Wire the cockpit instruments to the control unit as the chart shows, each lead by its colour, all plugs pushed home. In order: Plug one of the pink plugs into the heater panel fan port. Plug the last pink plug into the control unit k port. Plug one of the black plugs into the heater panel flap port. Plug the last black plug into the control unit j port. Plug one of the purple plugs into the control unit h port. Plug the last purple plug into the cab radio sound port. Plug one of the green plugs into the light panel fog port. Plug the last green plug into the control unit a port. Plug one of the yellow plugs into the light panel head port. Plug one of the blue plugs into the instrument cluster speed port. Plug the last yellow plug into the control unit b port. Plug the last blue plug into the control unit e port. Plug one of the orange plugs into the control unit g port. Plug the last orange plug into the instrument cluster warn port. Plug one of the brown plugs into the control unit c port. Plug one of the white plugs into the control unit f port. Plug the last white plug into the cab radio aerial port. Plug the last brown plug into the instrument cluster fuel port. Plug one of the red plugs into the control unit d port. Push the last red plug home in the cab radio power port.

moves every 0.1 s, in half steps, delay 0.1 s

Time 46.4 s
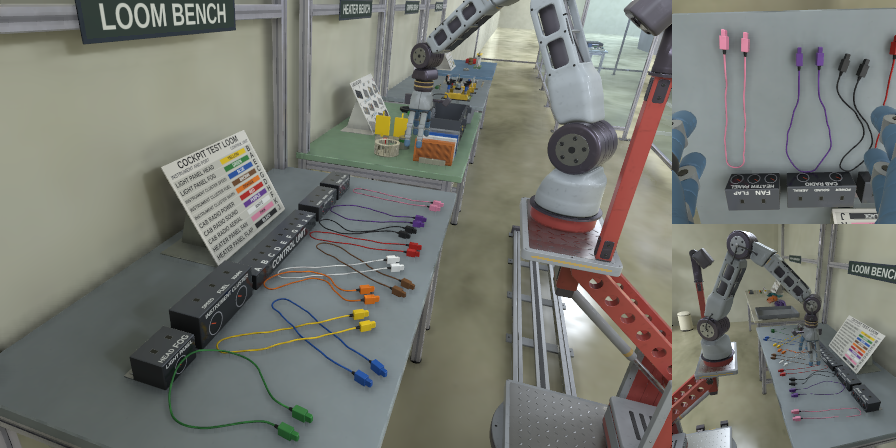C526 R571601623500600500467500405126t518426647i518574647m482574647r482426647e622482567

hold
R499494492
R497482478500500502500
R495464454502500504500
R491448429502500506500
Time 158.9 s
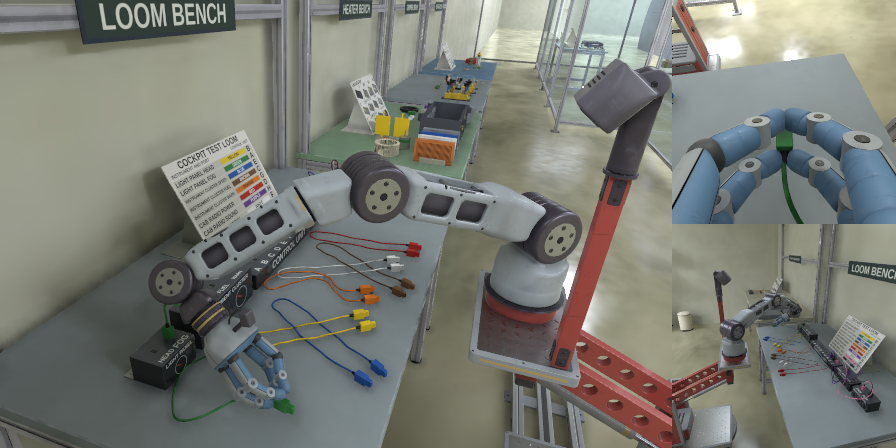C526 R481650398569562462453499412000t518496646i518506646m482509647r482491647e521574448

R488446591512496525500
R491454598512496529500
R491460602514496529500
R493466604514496531500
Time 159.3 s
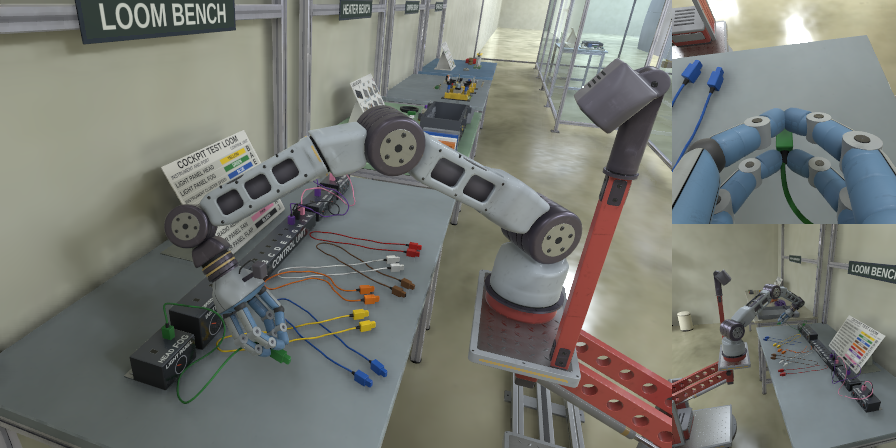C526 R479639417557576469454498411000t518495646i518506646m482509647r482491647e528555457

R493472604516494531500
R495472604516494533500
R493474604516496533500
R495474606516496533500
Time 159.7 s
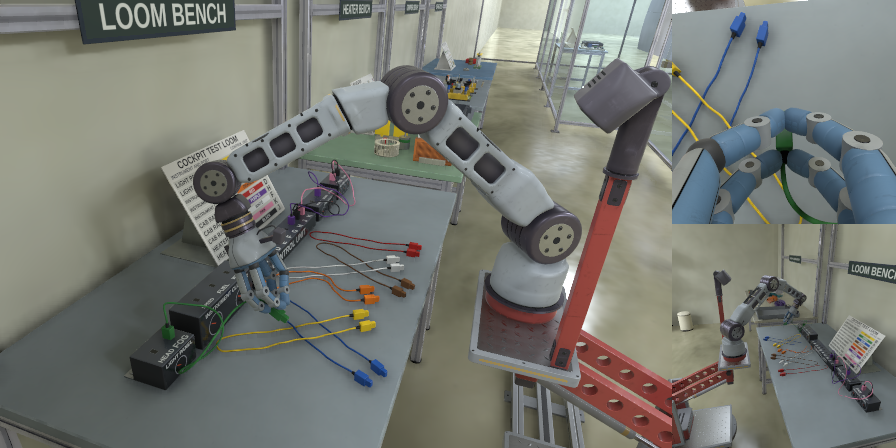C526 R477633439540589479458497409000t518496646i518506646m482509647r482491647e538539466

R493476604516496533500
R491478604516496533500
R489482605516496531500
R485488605516496531500
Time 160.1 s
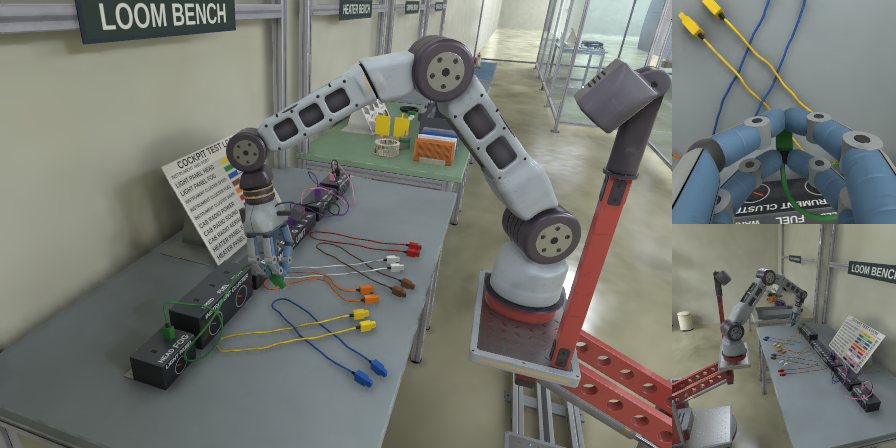C526 R475628461518598489461497408000t518496646i518506646m482509647r482491647e549527474

R479492603514496531500
R473500602514496531500
R467508600514496529500
R458520593514496527500
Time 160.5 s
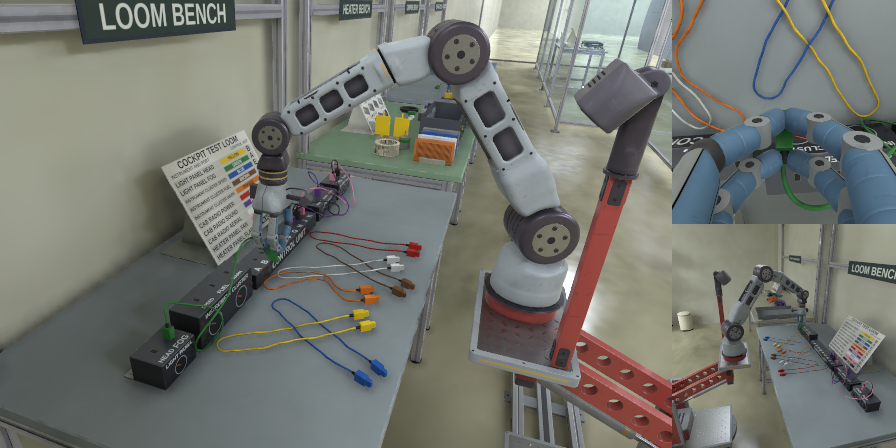C526 R470626483496600499464498407000t518496646i518506646m482509647r482491647e557521481

R450530587512498527500
R447538577510498525500
R445540566511498521500
R451542547507498513500
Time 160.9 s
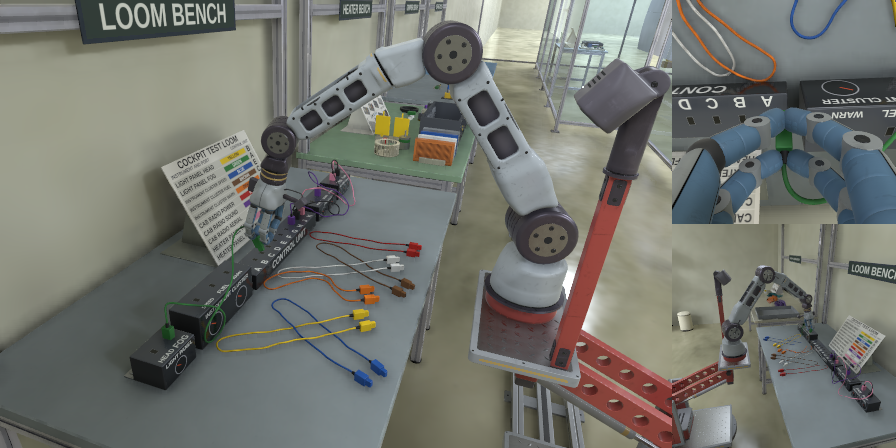C526 R460632501478597507467499406000t518495646i518506646m482509647r482491647e555522487

R460538531504500506500
R471528516
R482518507
R492508501500500502500
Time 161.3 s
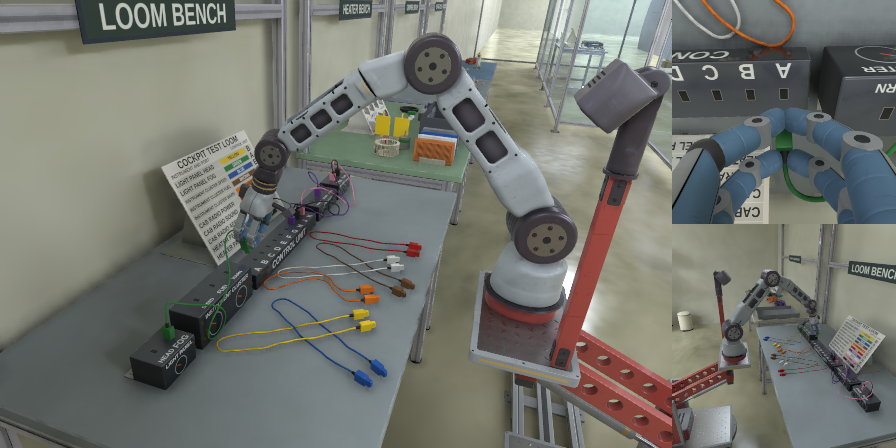C526 R452639509472595510467500405000t518496646i518506646m482509647r482491647e548528490

hold
hold
R508518499503500510500
R514536497507500518500
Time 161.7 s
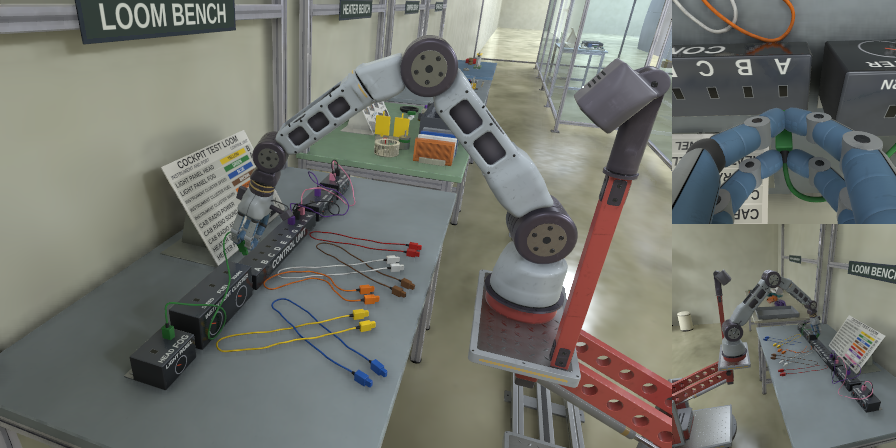C526 R450640509471595510467500405000t518495646i518506646m482509647r482491647e547529490

R516540495505500516500
R510532495
R504520496
R500512500
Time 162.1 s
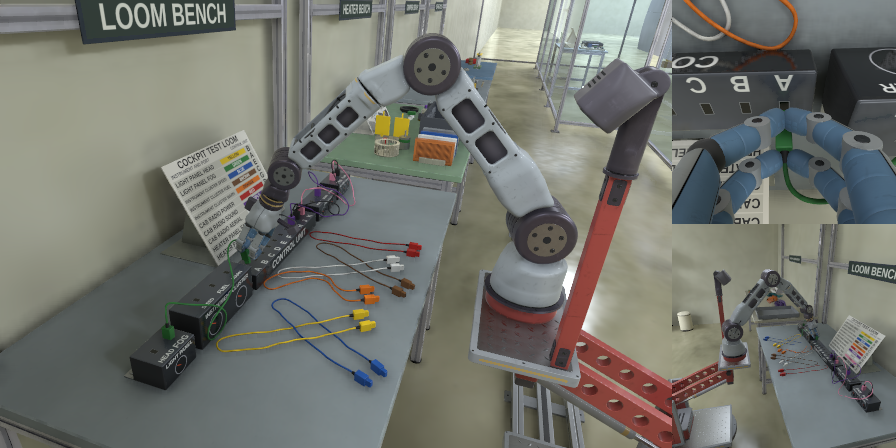C526 R453647509462592513467500405000t518495646i518506646m482509647r482491647e548528490

R494506502
R490506503
R490506503
R490506505
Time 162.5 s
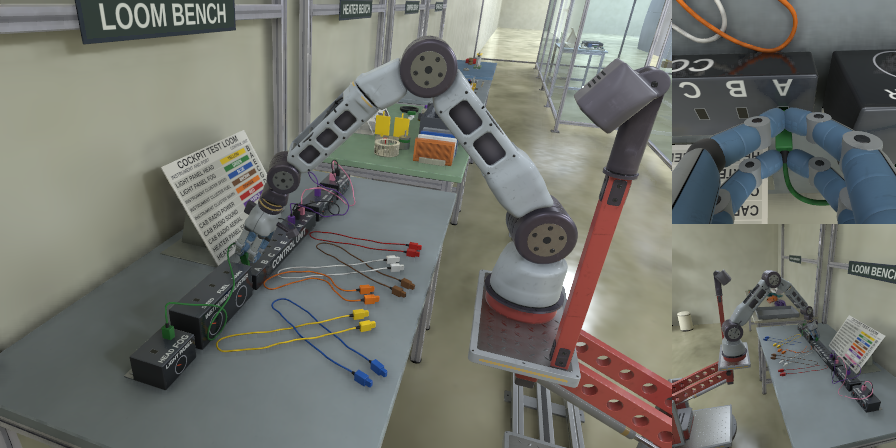C526 R452649509462592513467500405000t518496646i518506646m482509647r482491647e546530490

R494506504
R502508500
R512506495
R518502493
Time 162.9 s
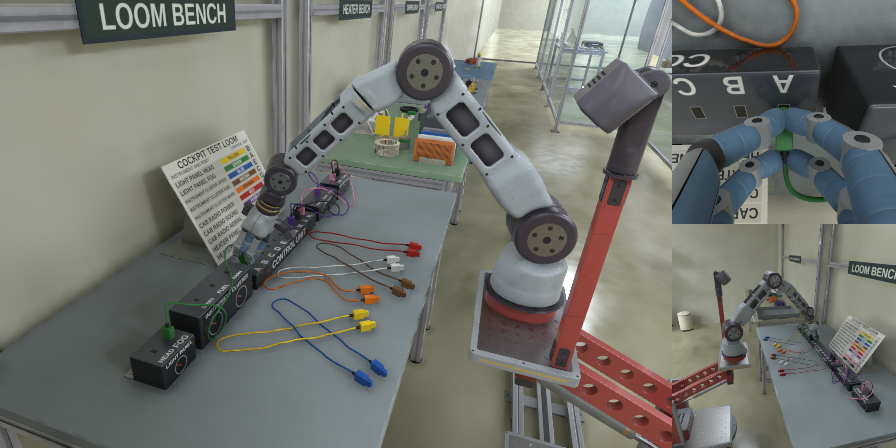C526 R451650509462592513467500405000t518496646i518506646m482509647r482491647e545531490

R520500493
R518502493
R512504495
hold
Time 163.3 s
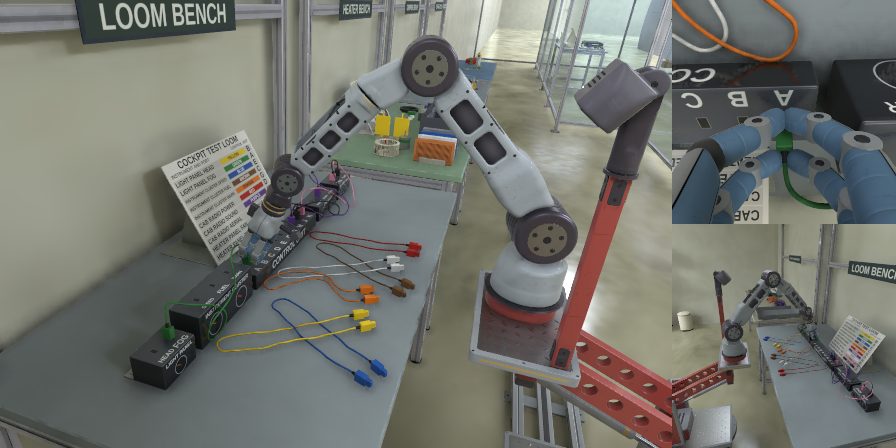C526 R454650508462592513467500405000t518496646i518506646m482509647r482491647e547529490

hold
hold
R502508500
R502514500
R502520500
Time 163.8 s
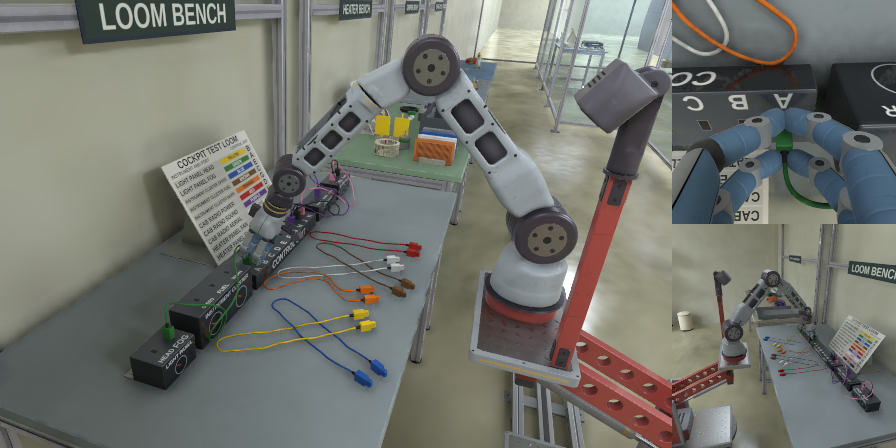C526 R455650508462592513467500405000t518496646i518506646m482509647r482491647e548528490

R504524498
R504526498
R502522498
hold
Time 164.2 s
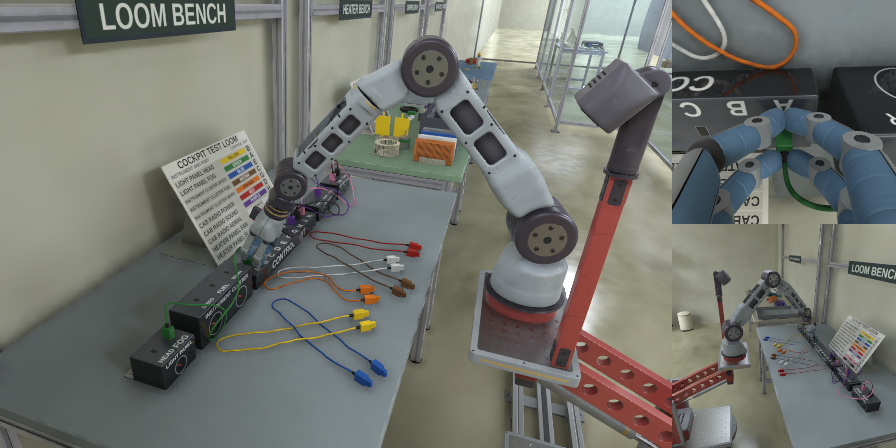C526 R455652508461591513467500405000t518496646i518506646m482509646r482491646e547529490

R502522500
hold
hold
R500508500
R500496500
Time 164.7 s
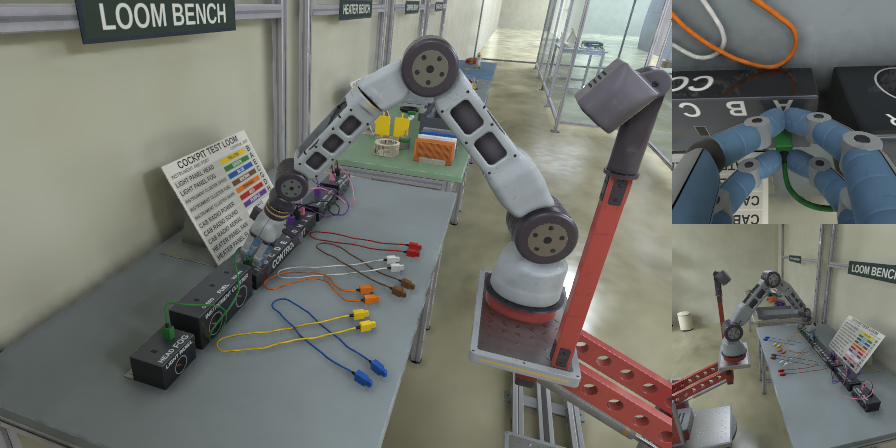C526 R455652508460591513467500405000t518496646i518506646m482509646r482491646e547529490

R500492500t500506496i500489494m500488494r500513494
Rt500497499i500500498m500498498r500503498
R498492500t500491500i500507500m500504500r500496500
Rt500492501i500508501m500505500r500495500
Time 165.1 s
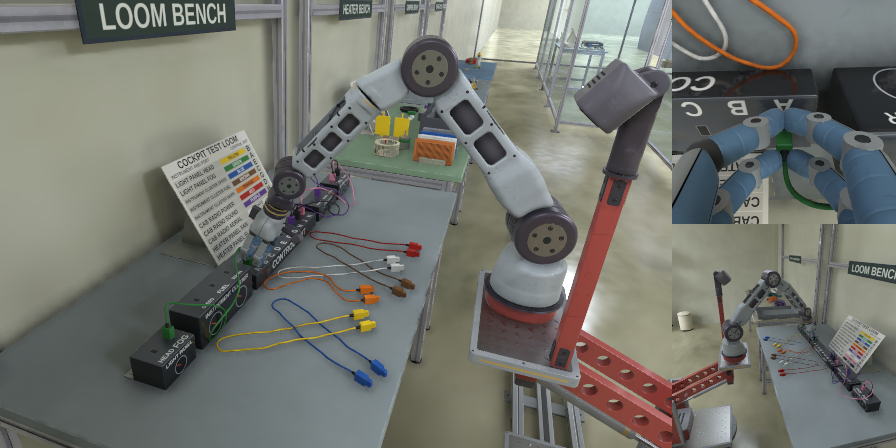C526 R455651508462592513467500405000t518494646i518506646m482509646r482491647e547529490

Rm500505500r500495500
Rm500503500r500497500
Rm500501500r500499500
hold
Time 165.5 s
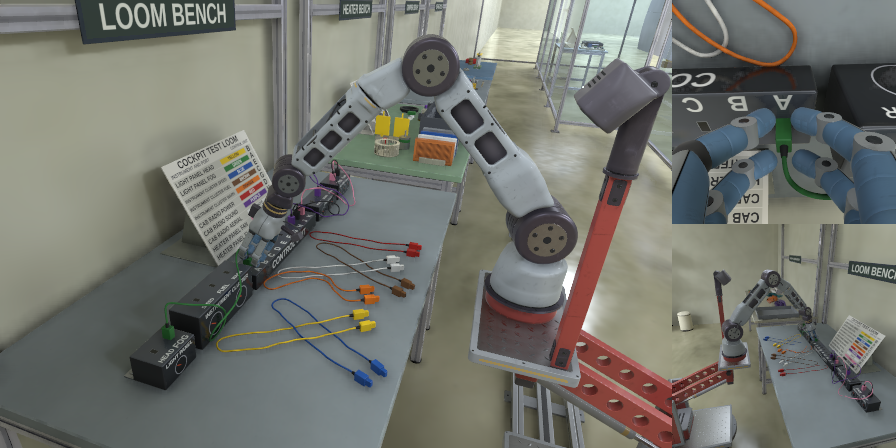C526 R455650508462592513467500405012t518486647i518514647m482514646r482486647e547529490

R502498500
R508486497
R518470493500500498500
R533450486499496486500
R545436481498490474500t500498500i500502500m500501500r500498500
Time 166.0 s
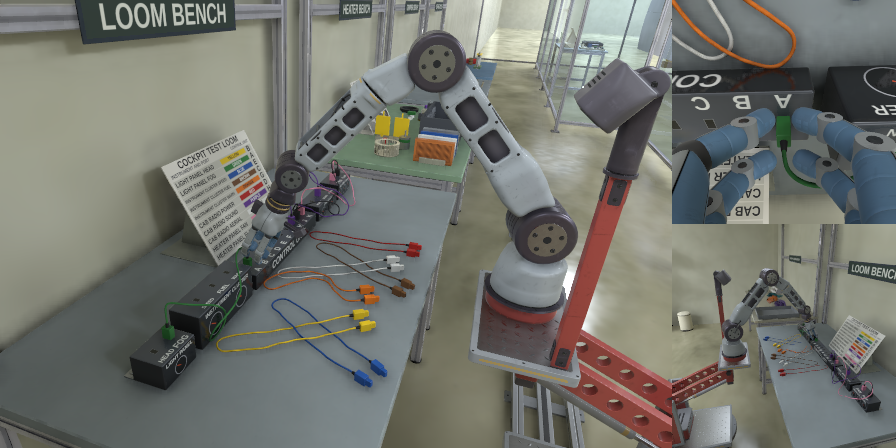C526 R458646507464592513468500405012t518486647i518514647m482514646r482486647e550526489

R552434475498486466500t500495500i500505500m500505500r500495500
R556444472499486462500t500492500i500508500m500508500r500492500
R556456468499486462500t500490500i500510500m500511500r500490500
R556466466499486462500t500490500i500511500m500511500r500489500
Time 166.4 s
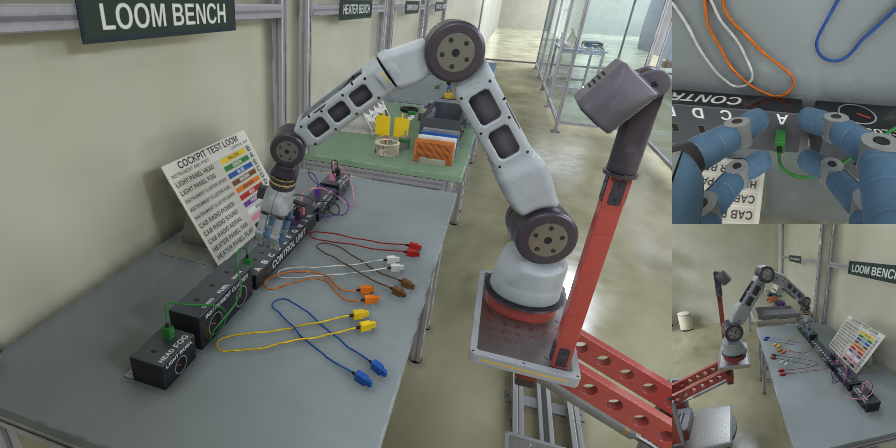C526 R469634502485598509477506403024t518480647i518520647m482520646r482480647e557521487

R557478464501486462500
R557488464501486460500
R555496462499486460500
R553502461499486462500
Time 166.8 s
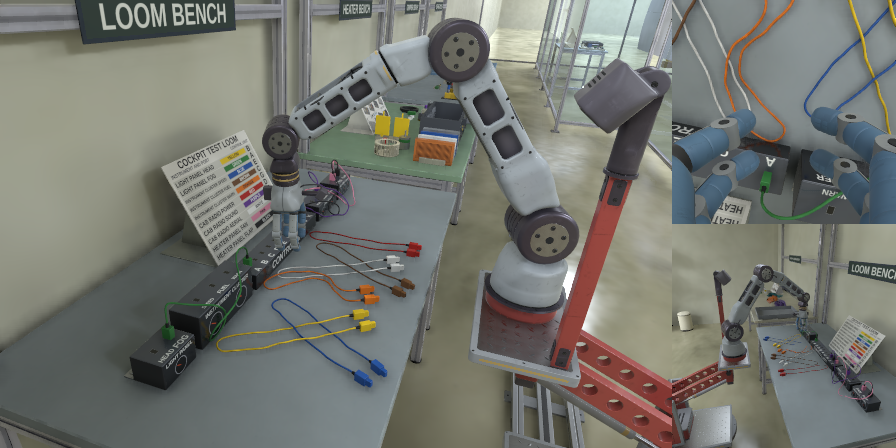C526 R481630494510599509489510401041t518472647i518529647m482529646r482471647e557520484

R553508459499486462500
R553514459499486462500
R551520459499488462500
R549520459501488462500
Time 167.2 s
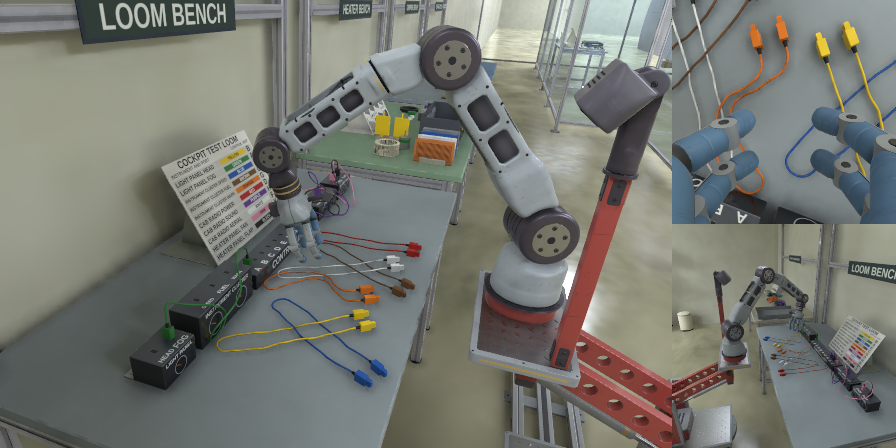C526 R493631486535593510502510401041t518471647i518529647m482529646r482471647e553524480

R549524459501486462500
R551528457499486462500
R551532457499486462500
R551534455499486462500
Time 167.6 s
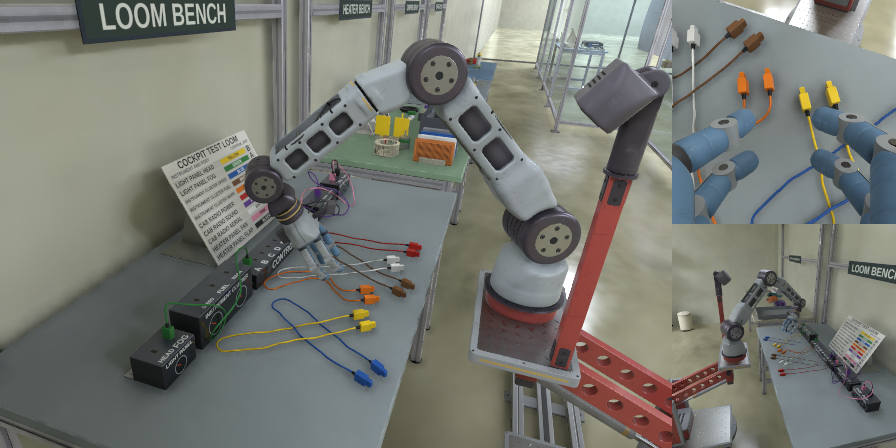C526 R504636477557581514514508401041t518471647i518529647m482529646r482471647e546530475

R553538453498488464500
R553542453498488466500
R547544459500490470500
R536544464500492476500
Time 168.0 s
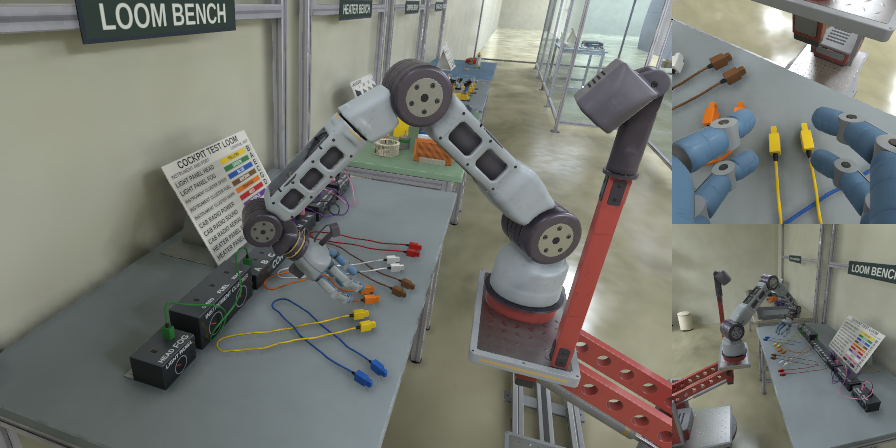C526 R515644468574564520524502403041t518471647i518529647m482529646r482471647e538538467

R524536476499496486500
R513524487
R506510494
R502504498500500500500
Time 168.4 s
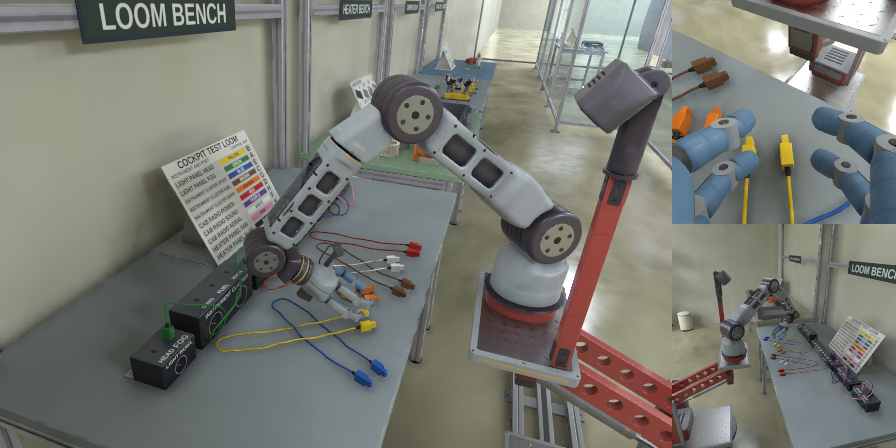C526 R520650463579557522527500404041t518471647i518529647m482529646r482471647e534544462

hold
hold
R498516498500498500500t500504500i500497500m500497500r500503500
R496534498500494500500t500508500i500493500m500494500r500507500
R498552498500490500500t500510500i500490500m500491500r500510500
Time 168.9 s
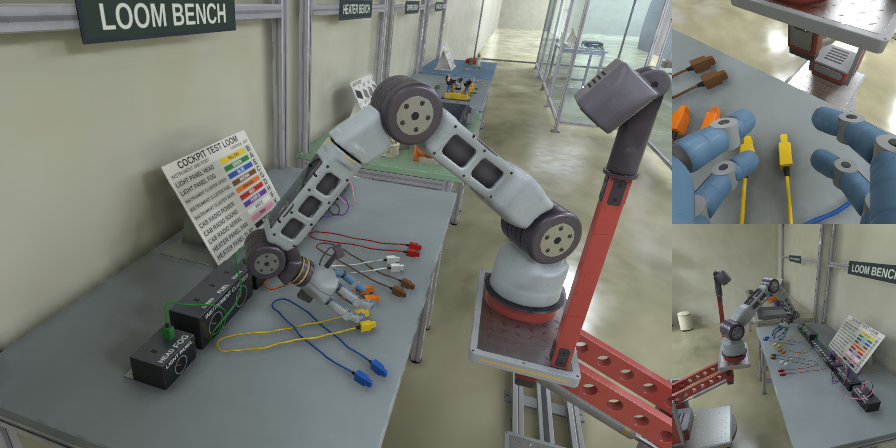C526 R520651463579557523528500404040t518472647i518529647m482529646r482471647e533545462

R500556498500490500500t500506500i500490500m500489500r500511500
R502548498t500505500i500495500m500496500r500505500
R504530500t500505500i500495500m500496500r500505500
R506514502t500506500i500495500m500496500r500505500
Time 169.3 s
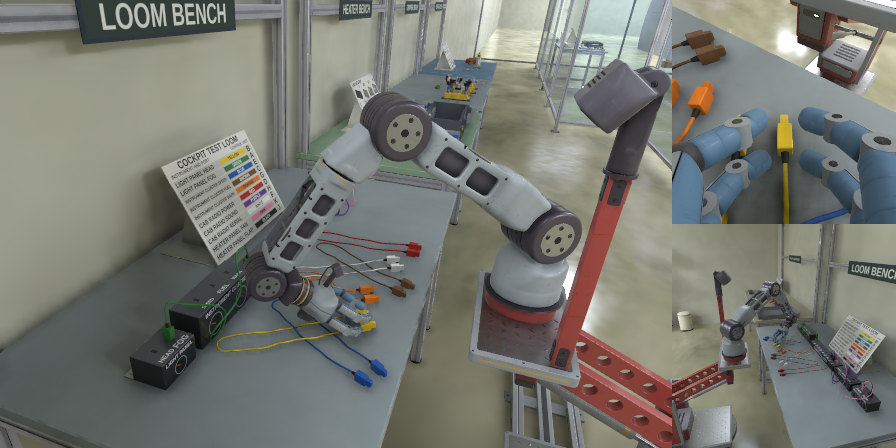C526 R520662463578557527533500406020t518482647i518518647m482519646r482482647e529552459

R506506502t500506500i500495500r500505500
Rt500506500i500495500m500495500r500505500
R502500500t500506500i500495500m500495500r500505500
Rt500506500i500495500m500495500r500505500
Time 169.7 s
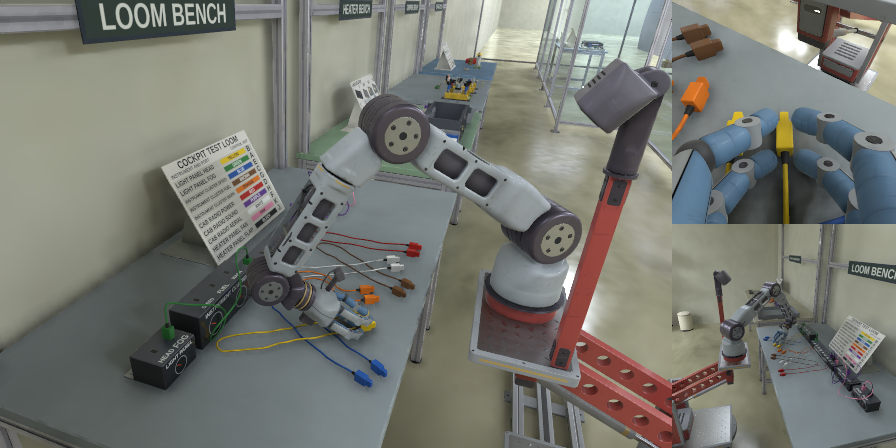C526 R521664463577557527533500406008t518489647i518513647m482515646r482487647e529553459

Rt500505500i500495500m500495500r500505500
Ri500495500m500495500r500506500
Rt500502499i500498499m500498499r500503499
Rt500505497i500493496m500493496r500508496
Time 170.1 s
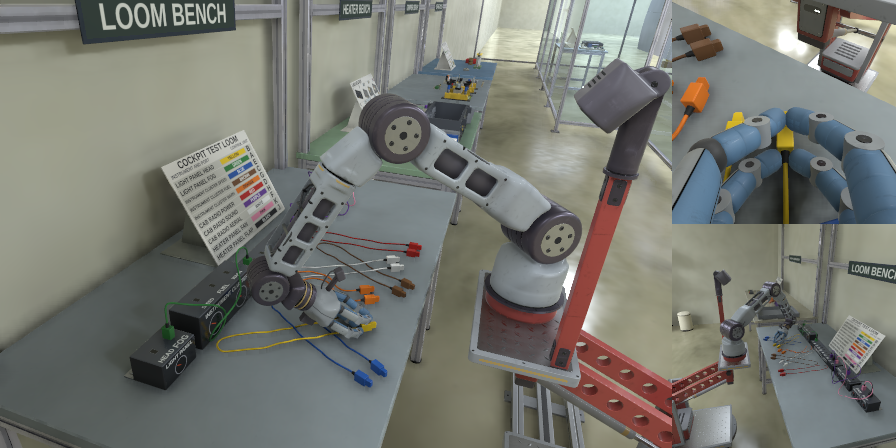C526 R521663463577557527533500406000t518495647i518508647m482511647r482491648e529553459

Rt500511495i500485493m500485493r500516493
Rt500513494i500482492m500481492r500519491
R500498500i500482492m500482492
R498490500t500512494
R496480500
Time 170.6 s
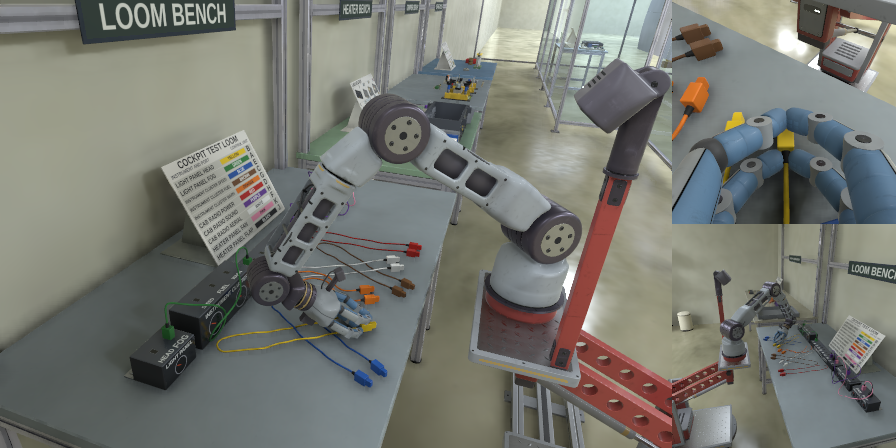C526 R521663463577557527533500406000t518497646i518507647m482510647r482492647e529553459

R494470498
R494464498
R496468498
R496478500
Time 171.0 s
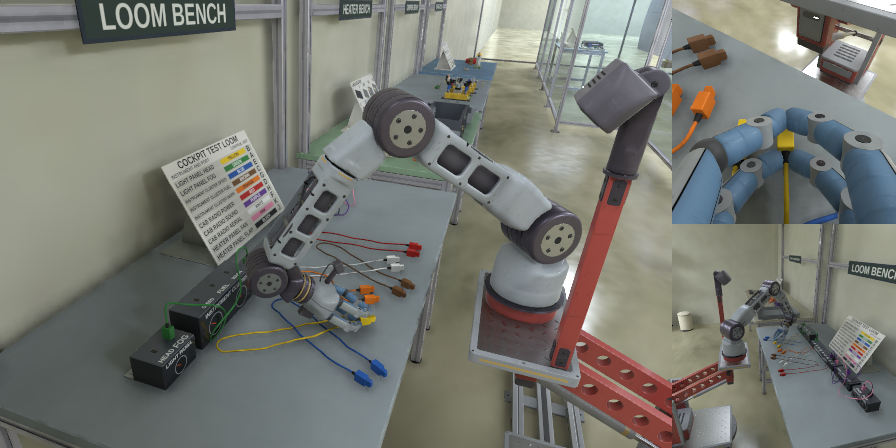C526 R520658463577557527533500406000t518497646i518507647m482510647r482492647e531549459

R498490500
hold
hold
R494484496500502504500
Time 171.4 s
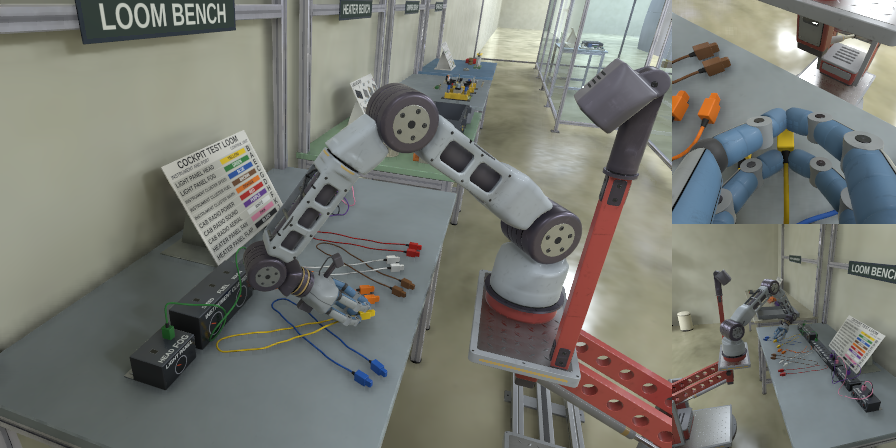C526 R520655463577557527533500406000t518497646i518507647m482510647r482492647e532548460

R483466491499504510500
R463446479501508520500
R442436470500510526500
R428434461500514532500
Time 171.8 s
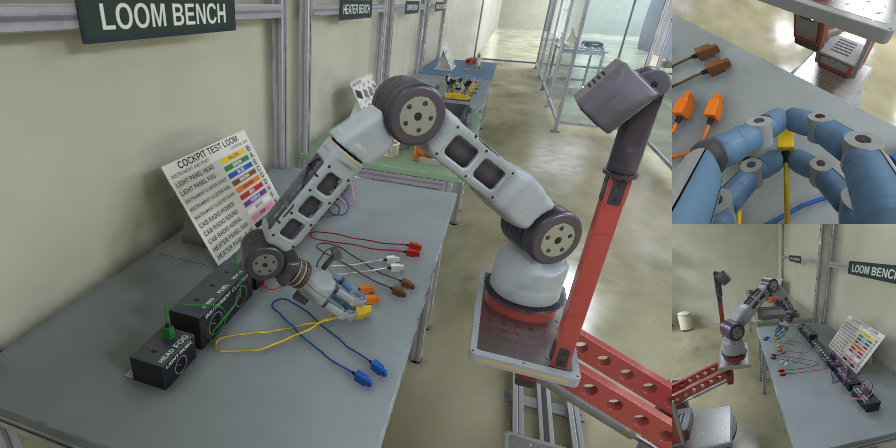C526 R516649461574563525530502405000t518497646i518507647m482510647r482492647e535543460

R421446457500516534500
R419458454500516536500
R419466454500516536500
R421470455500516536500
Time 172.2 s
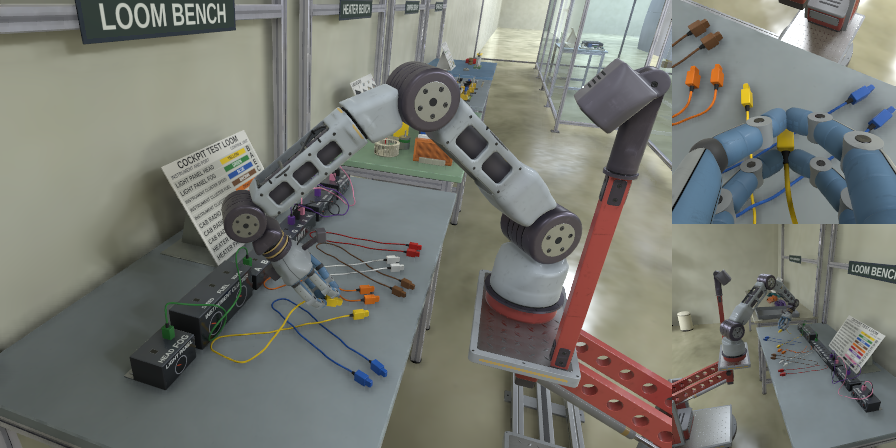C526 R499638452559579518519508402000t518497646i518507647m482510647r482492647e540538460

R421476455500516536500
R423480455499516538500
R423482457499516538500
R423482459499514538500
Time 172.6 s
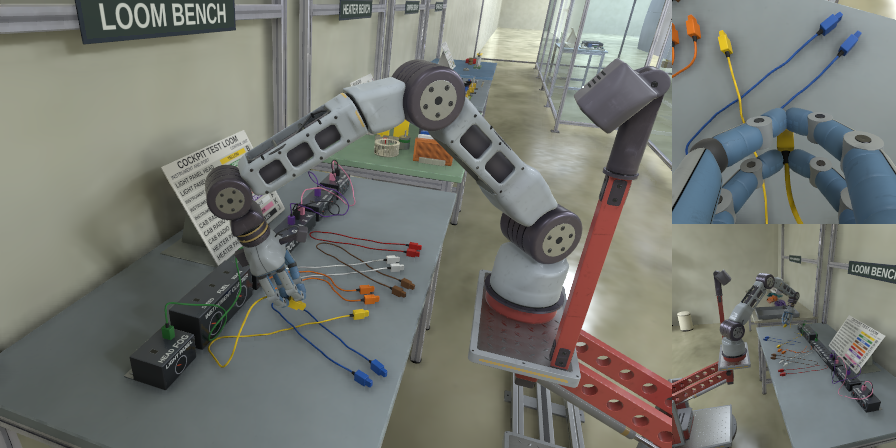C526 R482633442539591513505512401000t518497646i518507647m482510647r482492647e541537458

R423484459500514536500
R423484459500516536500
R418488460499516538500
R414490462499516538500
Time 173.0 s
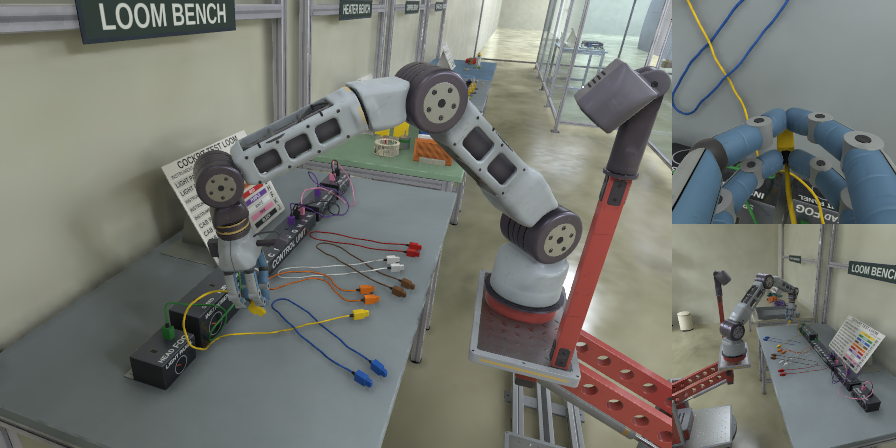C526 R465630434515598510491511401000t518497646i518507647m482510647r482492647e541538455

R410492462499516538500
R404498467499516538500
R400506473500514536500
R401516481500514534500
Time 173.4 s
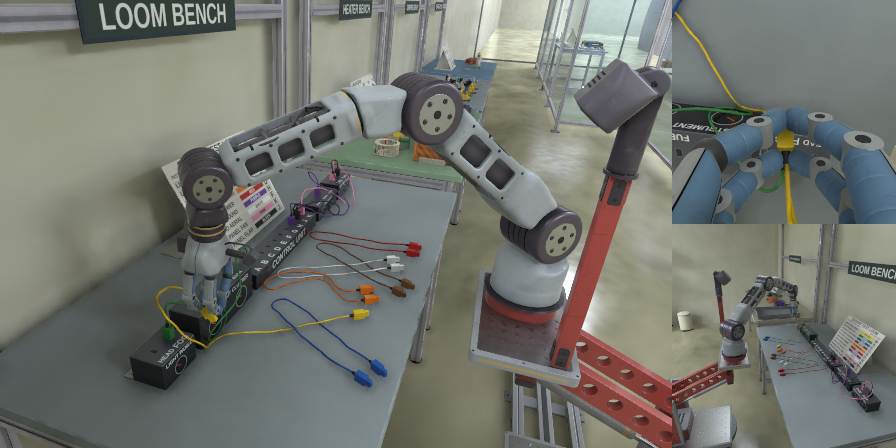C526 R446628426490599510477507403000t518497646i518507647m482510647r482492647e539542451

R407524488500512530500
R424530497499508522500
R442534504499504512500
R463526508
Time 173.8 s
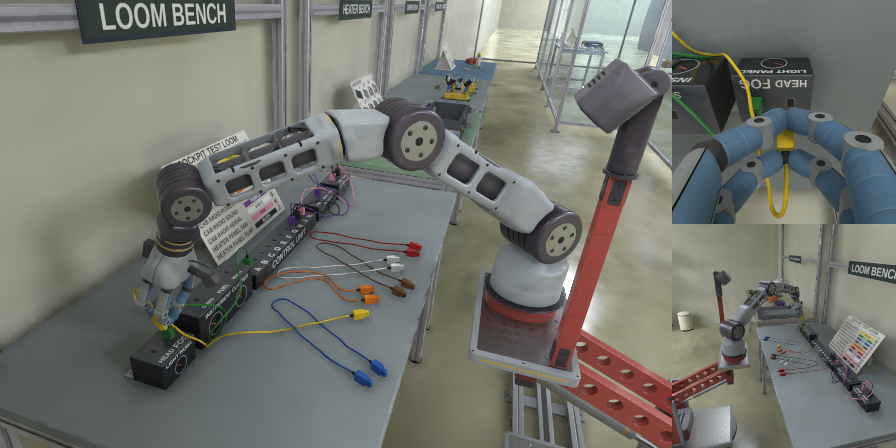C526 R427632423472595511468501405000t518497646i518507647m482510647r482492647e532553448

R480520507
R492510503
hold
hold
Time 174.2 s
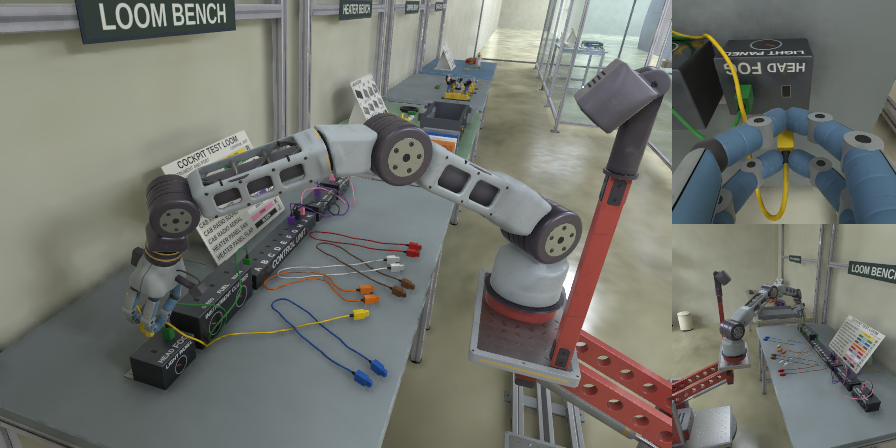C526 R421636425470595511468501405000t518497646i518507647m482510647r482492647e528559448

hold
R506518496502500504500
R513534493502500506500
R515538493
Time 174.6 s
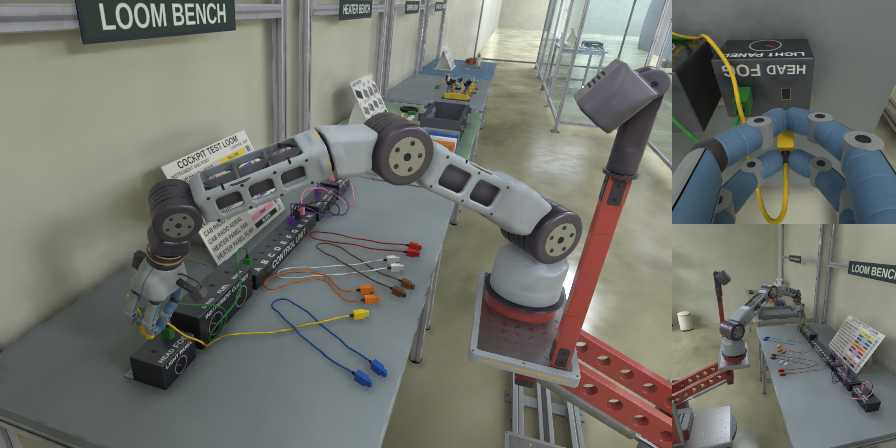C526 R422639424468594512468501405000t518497646i518507647m482510647r482492647e528559448

R508528497
R502518498
R500512500
R494506502
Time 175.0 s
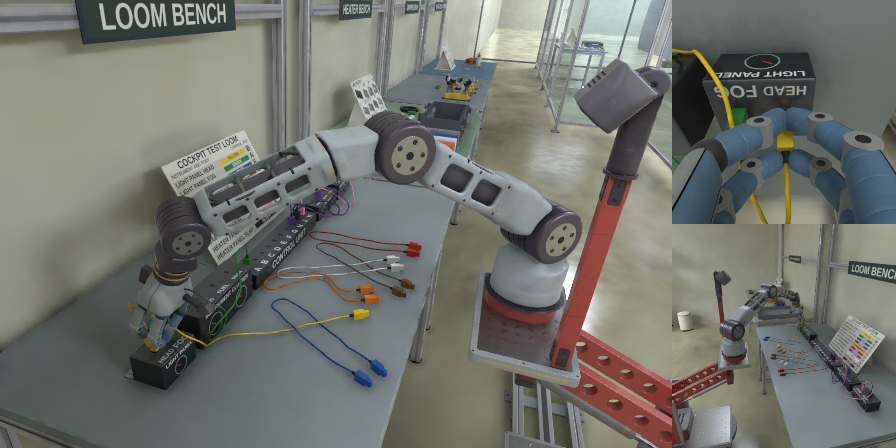C526 R423644423467594512468500405000t518497646i518507647m482510647r482492647e529558447

R490506503
R488506503
R490506503
R496508502
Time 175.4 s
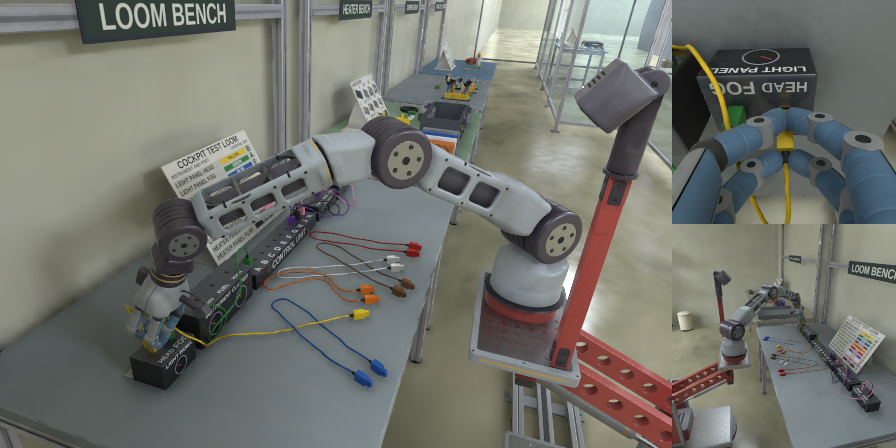C526 R421645424467594512468500405000t518497646i518507647m482510647r482492647e528560447

R502510500
R510506497
R518502495
R522500493
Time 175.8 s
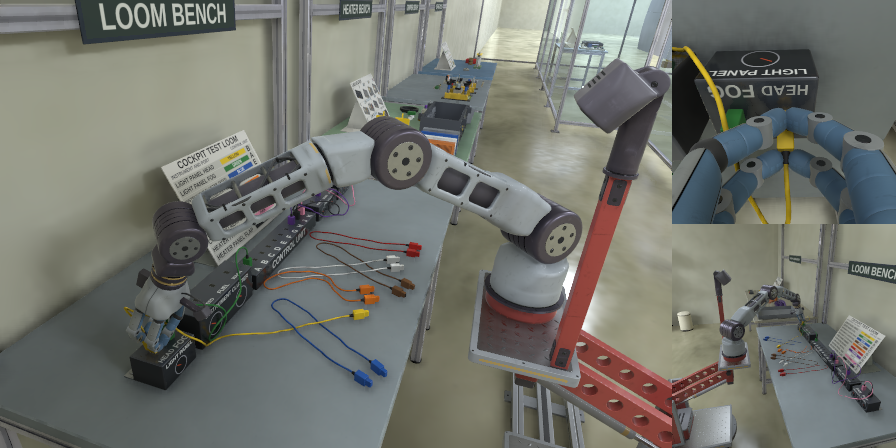C526 R422646424467594512468500405000t518497646i518507647m482510646r482492647e528560447

R520502493
R512504495
hold
R502504500500500500500
